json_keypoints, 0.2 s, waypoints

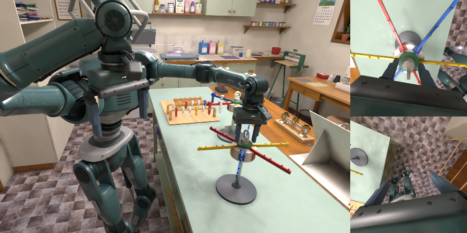R 331 -344 1290, -1 0 -100, -35 -94 0, 110. L 588 47 1093, 0 0 -100, -92 -39 0, 52. Base. Camera 602 -693 1511, -34 83 -44, 92 39 3
{"right": {"points": [331.5, -344.6, 1410.5, 353.6, -283.5, 1290.5, 307.9, -405.2, 1290.5]}, "left": {"points": [587.9, 46.8, 1212.8, 554.8, 32.5, 1092.8, 621.1, 60.5, 1092.8]}, "base": [0.0, 0.0, 0.000]}

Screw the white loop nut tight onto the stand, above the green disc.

{"left": {"points": [588.5, 45.9, 1212.8, 565.6, 17.9, 1092.8, 610.7, 74.0, 1092.7]}}
